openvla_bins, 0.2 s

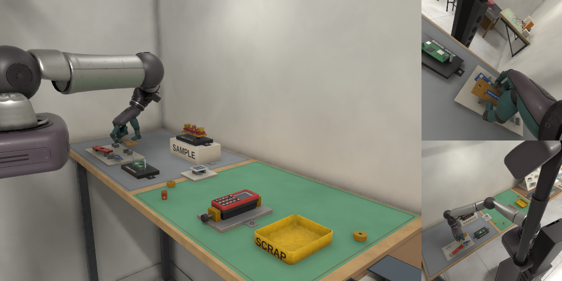R -309 11 1276, 1 97 25, -80 16 -57, 21, tips 17 21 107, 17 71 107, 6 44 63, -10 42 56, -22 41 51. Base. Camera 379, -1 -97 -25

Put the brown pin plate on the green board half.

141 128 97 128 128 127 16 128 128 128 128 128 128 128 128 128 128 128 128 128 128 128 128 128 128
